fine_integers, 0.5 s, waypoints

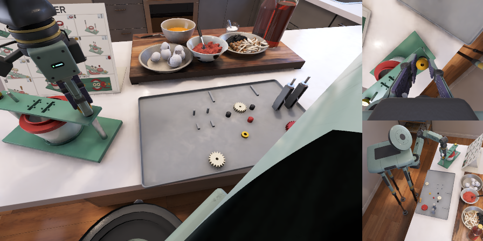R 568 -45 160, 0 2 -100, -100 2 0, 27. Base. Head -40 50. Camera 215 -49 423, 49 -41 -77, -64 -76 0
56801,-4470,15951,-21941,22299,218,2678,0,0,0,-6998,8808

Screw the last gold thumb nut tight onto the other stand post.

56737,-4502,15356,-19564,24352,186,37,2,-7,2,-6990,8807
